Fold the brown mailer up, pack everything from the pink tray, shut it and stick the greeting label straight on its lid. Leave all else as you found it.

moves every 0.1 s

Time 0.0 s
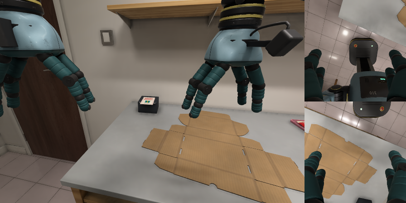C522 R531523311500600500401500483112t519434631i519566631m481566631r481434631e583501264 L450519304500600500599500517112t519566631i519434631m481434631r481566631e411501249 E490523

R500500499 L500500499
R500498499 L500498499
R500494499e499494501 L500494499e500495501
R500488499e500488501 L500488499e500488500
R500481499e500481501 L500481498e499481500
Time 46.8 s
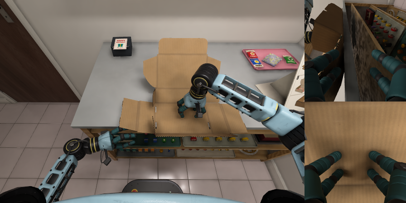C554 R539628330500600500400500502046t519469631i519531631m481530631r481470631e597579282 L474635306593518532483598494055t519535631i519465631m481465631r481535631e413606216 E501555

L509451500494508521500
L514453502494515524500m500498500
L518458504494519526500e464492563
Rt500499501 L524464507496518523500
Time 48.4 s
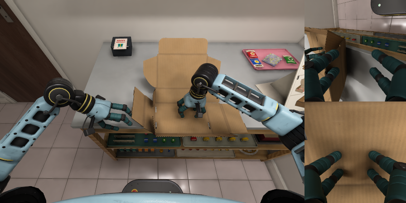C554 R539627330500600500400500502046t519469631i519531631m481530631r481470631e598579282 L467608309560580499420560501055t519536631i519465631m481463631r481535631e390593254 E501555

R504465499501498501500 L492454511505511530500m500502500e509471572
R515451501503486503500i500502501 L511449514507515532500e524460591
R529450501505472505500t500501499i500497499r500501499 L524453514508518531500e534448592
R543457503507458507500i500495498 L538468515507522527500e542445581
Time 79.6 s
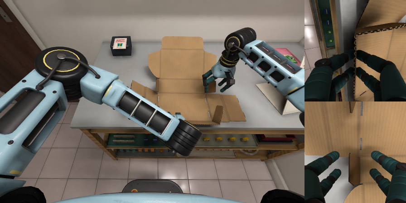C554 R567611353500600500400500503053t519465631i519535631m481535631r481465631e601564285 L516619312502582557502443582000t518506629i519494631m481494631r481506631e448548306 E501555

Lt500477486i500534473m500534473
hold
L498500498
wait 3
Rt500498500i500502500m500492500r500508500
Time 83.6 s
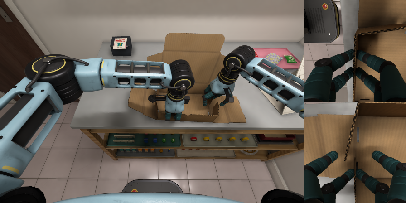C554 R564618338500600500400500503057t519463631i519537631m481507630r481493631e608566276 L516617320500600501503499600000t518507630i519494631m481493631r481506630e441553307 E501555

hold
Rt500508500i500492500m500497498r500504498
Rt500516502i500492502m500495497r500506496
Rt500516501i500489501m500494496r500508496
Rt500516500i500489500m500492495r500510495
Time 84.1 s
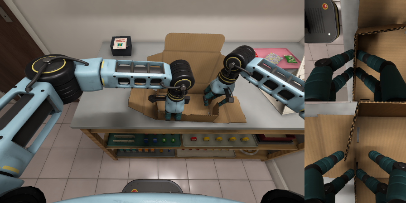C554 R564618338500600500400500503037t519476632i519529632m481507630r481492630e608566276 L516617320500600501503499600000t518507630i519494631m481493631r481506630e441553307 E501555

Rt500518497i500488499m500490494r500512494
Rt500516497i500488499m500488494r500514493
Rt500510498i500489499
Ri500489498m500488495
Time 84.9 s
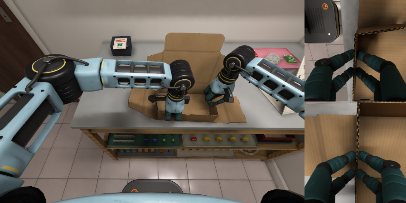C554 R564618338500600500400500503000t519495630i519510630m481508630r481493630e608566276 L516617320500600501503499600000t518506630i519494631m481493631r481506630e441553307 E501555

Rt500504498m500491498r500508498
Rt500506497m500489497r500511496
Rt500508496m500488495r500513494
Rt500510495m500487493r500514493 Lt500489495i500519489m500520488r500481489
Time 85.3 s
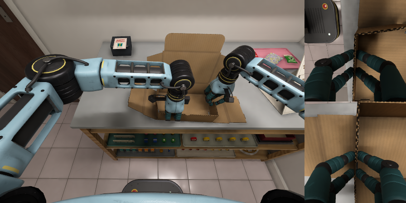C554 R564618338500600500400500503000t519494630i519509630m481507631r481492631e608566276 L516617320500600501503499600000t518506630i519494631m481493631r481506630e441553307 E501555

Lt500501500i500501500m500501500r500501500
Lt500502500i500498500m500498500r500502500
Lt500504500i500496500m500496500r500504500
Lt500510500i500489499m500490499r500511500
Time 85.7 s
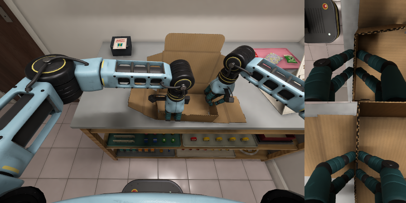C554 R564618338500600500400500503000t519495629i519510630m481506630r481493631e608566276 L516616320500600501503499600002t518509630i519491631m481490631r481508631e441553307 E501555

Lt500511500i500487499m500488499r500512500
Lt500507501i500491500m500492500r500508500
Li500497500m500497500
hold
hold
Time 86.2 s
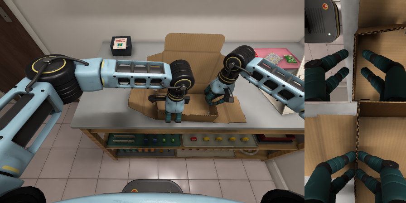C554 R564618338500600500400500503000t519495629i519510630m481507630r481493631e608566276 L516617320500600501503499600022t518519631i519481631m481481631r481519631e441553307 E501555

L499481499t500504500i500496500m500496500r500504500
L496464501500497499500
L481458508498483496500r500504500
L464464515496467493500
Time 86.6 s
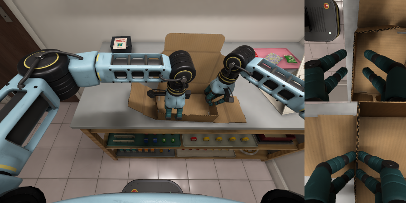C554 R564618338500600500400500503000t519495629i519510630m481507630r481493631e608566276 L514608320502600500498500600029t518523631i519478631m481477631r481522631e438549307 E501555

L449470522494455490500
L442474524493450488500e434494489
L439478525491448487500e431497482
L438482525489449487500e433501476
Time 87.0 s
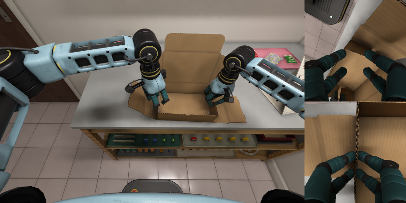C554 R564618338500600500400500503000t519495629i519510630m481507630r481493631e608566276 L498599328515599498447510584030t518523631i519477631m481477631r481523631e417547304 E501555

L435491524486452485500
L431499524484455483500
L428505524482457481500
L429509523482459480500
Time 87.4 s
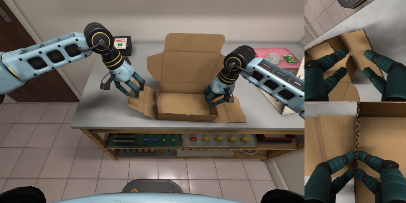C554 R564618338500600500400500503000t519495629i519510630m481507630r481493631e608566276 L479597335533594495418532548030t518523631i519477631m481477631r481523631e395551293 E501555

L438520519483467476500
L452533513487476473500
L470546508491487469500
L486553504495493468500
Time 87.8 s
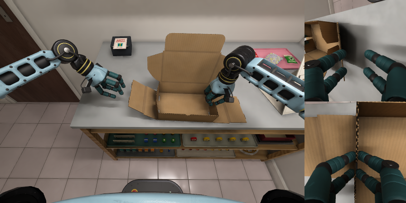C554 R564618338500600500400500503000t519495629i519510630m481507630r481493631e609566276 L459606342564576495424565507030t518523631i519477631m481477631r481523631e384559280 E501555

L510546500498497471500
L529534498499499477500
L530518497500500486500
L520508497
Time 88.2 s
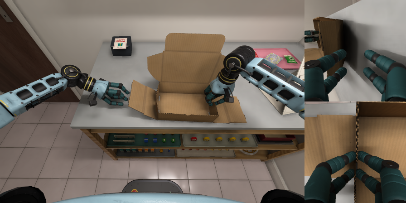C554 R564618338500600500400500503000t519495629i519510630m481507630r481493631e609566276 L464618342583556495444583503030t518523631i519477631m481477631r481523631e386570278 E501555

hold
hold
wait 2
R500500499
hold
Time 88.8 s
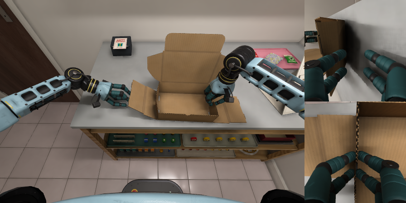C554 R564618338500600500400500503000t519495629i519510630m481507630r481493631e609566276 L467619342585553495447585503030t518523631i519477631m481477631r481523631e387570278 E501555

L501499499
hold
L501499499
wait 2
L508492499t500512500i500488500m500488500r500512500
L515484499
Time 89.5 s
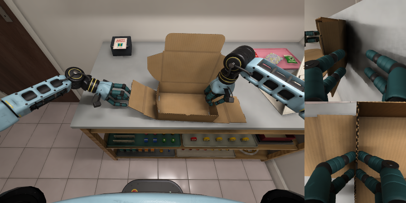C554 R564618338500600500400500503000t519495629i519510630m481507630r481493631e609566276 L468618342585553495447585503041t518529631i519472631m481472631r481528631e387570279 E501555

L520478498
L522477498i500495500m500495500
L523478498500500499500
L524479498
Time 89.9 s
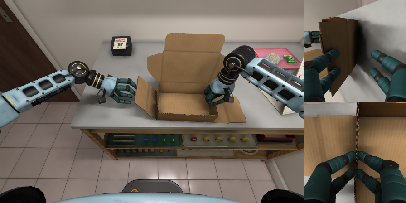C554 R564618338500600500400500503000t519495629i519510630m481507630r481493631e608566276 L476610342585553495447585503054t518535631i519465631m481466631r481535631e388568281 E501555

L526482498500500498500
L528485497500500498500
R500502499 L529487497500500497500
R500504499 L528488497
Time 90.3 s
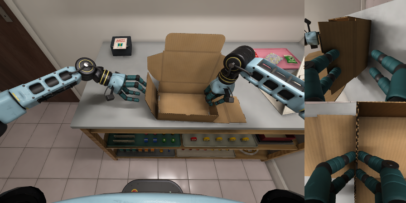C554 R564618338500600500400500503000t519495629i519510630m481507630r481493631e608566276 L484606341586552495449586503054t518535631i519465631m481466631r481535631e390568284 E501555

R500506499 L519491498500500498500m500498500
R500507499
Rt500501500m500498498r500503498
Rm500496497r500505497
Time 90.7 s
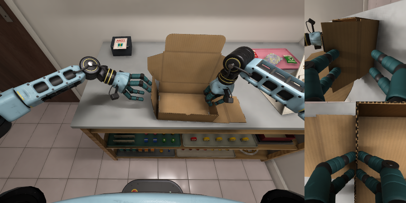C554 R564619339500600500400500503000t518495630i519509630m481507630r481492630e609566276 L489604341586550495450587503054t518535631i519465631m481465631r481535631e392568286 E501555

Rt501501500m500494496r500508495
Rt501504500m500491496r500510495 Lm500498501
Rt502506498m500489495r500512494
Rt501509497m500489496r500512495
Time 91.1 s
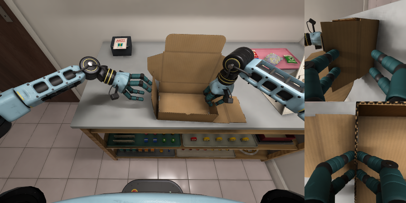C554 R564619339500600500400500503000t519494631i519508630m481507629r481493629e608567276 L489604341586550495450587503054t518535631i519465631m481464631r481535631e392568286 E501555

R501503499499500500500t501511495m500490497 L507499499
R500504499497500500500 L517498498
R500504499495499500500 L526499497500500502500m500499500
R501504499494499500500 L531501497501500504500
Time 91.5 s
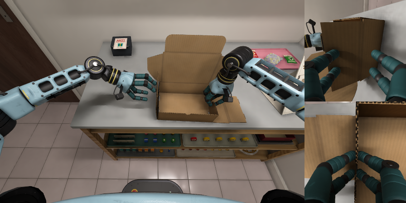C554 R564619339500600497400500503000t519495630i519509630m481507630r481493629e608567277 L494604341586551494449586503054t518535631i519465631m481464632r481535631e394568288 E501555

R501504499495500500500 L531505498501500508500
L530507498501500512500
R500504499498500500500 L527511498501500517500
L523514497501500522500
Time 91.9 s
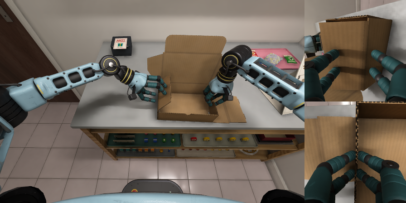C554 R564619339500600494400500503000t519495630i519509630m481507630r481493629e607567278 L503606340580560495440580503054t518535631i519465631m481463631r481535631e401566294 E501555

L517516498502500526500m500500499
R501504499 L511516499502500529500m500501499
L507514500502500530500
L505511500502500530500m500502500e539471519
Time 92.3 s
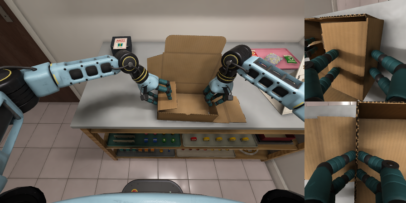C554 R564619339500600493400500503000t519495630i519509630m481507630r481493629e606567279 L507612340555584496416555505055t518535631i519464631m481463631r481535631e411557301 E501555

L504508500502500530500m500503500e543471517
L505504500503500529500
L506505499502500528500i500500501
L507509499502500526500i500500501
